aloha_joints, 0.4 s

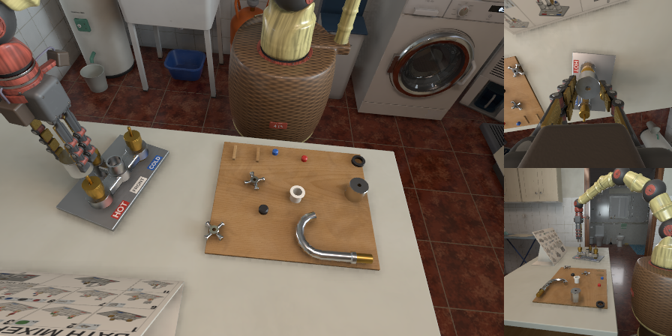R joints 39 31 19 64 0 66 -27, 586 -441 203, -1 1 -100, -19 -98 -1, 46. Torso joints 205. Camera 952 -96 686, -60 1 -80, -5 100 5
[0.672, 0.542, 0.335, 1.123, -0.001, 1.152, -0.477, 0.35, 0.205]

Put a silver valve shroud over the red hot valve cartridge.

[0.674, 0.549, 0.340, 1.121, -0.003, 1.138, -0.478, 0.29, 0.205]
